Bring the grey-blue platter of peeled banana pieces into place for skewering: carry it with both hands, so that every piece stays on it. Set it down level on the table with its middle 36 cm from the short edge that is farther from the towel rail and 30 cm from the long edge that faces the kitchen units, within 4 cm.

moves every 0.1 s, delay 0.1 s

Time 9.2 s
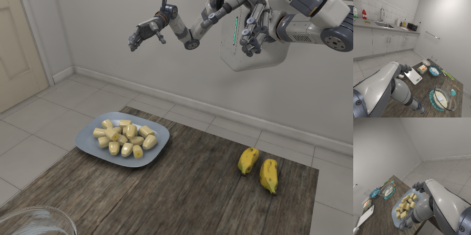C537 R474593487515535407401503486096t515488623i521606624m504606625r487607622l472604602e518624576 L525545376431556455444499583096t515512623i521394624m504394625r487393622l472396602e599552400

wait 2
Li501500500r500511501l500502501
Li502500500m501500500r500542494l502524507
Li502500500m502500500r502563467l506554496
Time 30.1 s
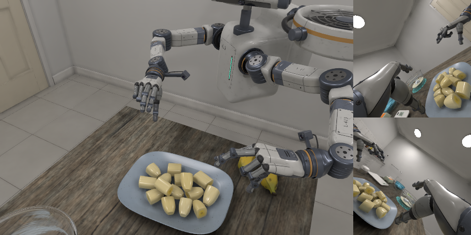C537 R479619409485566426496425434090t555514623i525619618m506619623r490539582l479538566e484606527 L534618348427568494568573492096t515513623i524394624m507394625r490460566l479461559e611594405

Rt492575457i501519483m499521487r494595509l478578517
Rt478545473m499511491r497567480l484566494
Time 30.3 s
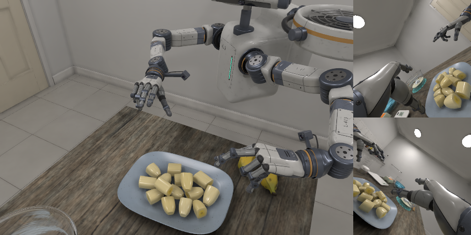C537 R479619409485566426496425434051t580573592i526635606m505643611r484600621l468567603e485606527 L534618348427568494568573492096t515513623i524394624m507394625r490460566l479461559e611594405

Rt481519490m500506494l496537482
Rt490506498i501502497m500505495r500508492l502510492
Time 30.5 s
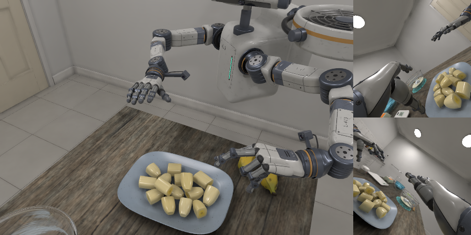C537 R479619409485566426496425434030t562600575i526642599m505648606r483640603l458615593e485606527 L534618348427568494568573492096t515513623i524394624m507394625r490460566l479461559e611594405

R500501500m500503497r500503496l502505495
R502507502502500500500
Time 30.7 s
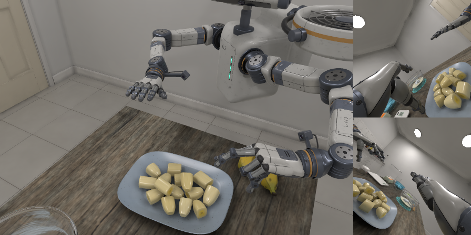C537 R479619409485566426496425434028t557603575i527642599m505651603r482643599l460620588e484607527 L534618348427568494568573492096t515513623i524394624m507394625r490460566l479461559e611594405

R506519507505499499500i500500499m500502499
R511533514510497498500t501500500e496504509
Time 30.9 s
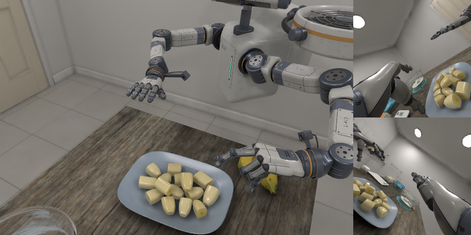C537 R480620409485567427496426433028t556604575i527641601m505652603r482644598l460622586e484606527 L534618348427568494568573492096t515513623i524394624m507394625r490460566l479461559e611594405

R516546520514496498500t500500499i500501499e496504512
R521554526517495497500t501500500i500504495e496503514
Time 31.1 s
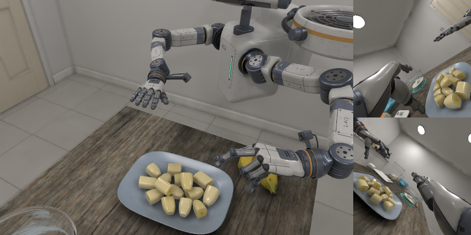C537 R483630413488574434496433426028t557603575i526639602m505654602r482644597l460623585e483608531 L534618348427568494568573492096t515513623i524394624m507394625r490460566l479461559e611594405

R524556532519494496500t499500500e496503515
R525550532517493495500e497503513
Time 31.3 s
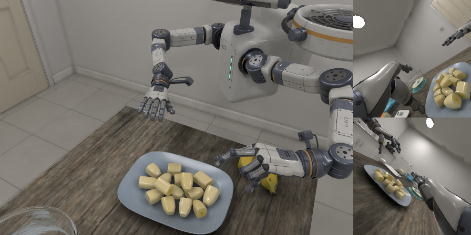C537 R488643420493582444498443418029t557603574i526640601m505654602r482644597l460623585e483609534 L534618348427568494568573492096t515513623i524394624m507394625r490460566l479461559e611594405

R522540528514494496500m500500499e498500509
R515525520510496497500t498501500e499499505
